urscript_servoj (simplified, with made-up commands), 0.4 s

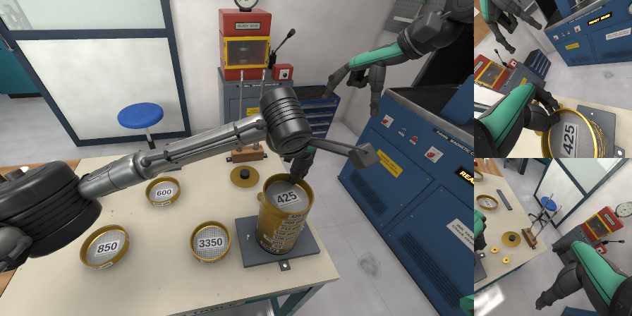R joints 56 62 -16 96 80 -92 -10, 514 -367 1108, -1 -1 -100, 87 48 -1, 96, tips 15 -12 123, 24 105 124, 6 106 125, -10 40 66, -21 39 60. L joints 78 1 -74 99 47 -81 45, 398 -206 997, 0 -2 -100, -71 71 -1, 1, tips 15 -38 124, 24 -54 125, 6 -54 125, -10 -43 56, -22 -42 50. Torso joints 262. Base. Camera 132 -16 1322, 72 -15 -67, -18 -98 2
right: servoj([0.9811, 1.0905, -0.2854, 1.6747, 1.4047, -1.5975, -0.1784])
right: rq_move(0)
right: set_thumb([0.015, -0.012, 0.123])
right: set_index([0.024, 0.105, 0.124])
right: set_middle([0.006, 0.106, 0.125])
right: set_ring([-0.010, 0.040, 0.066])
right: set_little([-0.021, 0.039, 0.060])
left: servoj([1.3572, 0.0178, -1.2858, 1.7237, 0.8183, -1.4117, 0.7932])
left: rq_move(251)
left: set_thumb([0.015, -0.038, 0.124])
left: set_index([0.024, -0.054, 0.125])
left: set_middle([0.006, -0.054, 0.125])
left: set_ring([-0.010, -0.043, 0.056])
left: set_little([-0.022, -0.042, 0.050])
set_torso([0.262])
set_base([0.000, 0.000, 0.0000])

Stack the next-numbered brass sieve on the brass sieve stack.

right: servoj([0.9822, 1.0898, -0.2861, 1.6749, 1.4040, -1.5980, -0.1777])
right: set_middle([0.005, 0.106, 0.125])
right: set_ring([-0.010, 0.041, 0.066])
right: set_little([-0.021, 0.038, 0.061])
left: servoj([1.3957, 0.0301, -1.2270, 1.7343, 0.8712, -1.4574, 0.7664])
left: rq_move(202)
left: set_thumb([0.015, -0.028, 0.124])
left: set_index([0.024, -0.064, 0.125])
left: set_middle([0.006, -0.064, 0.125])
left: set_ring([-0.010, -0.042, 0.059])
left: set_little([-0.022, -0.041, 0.053])
set_base([0.000, 0.000, 0.0003])
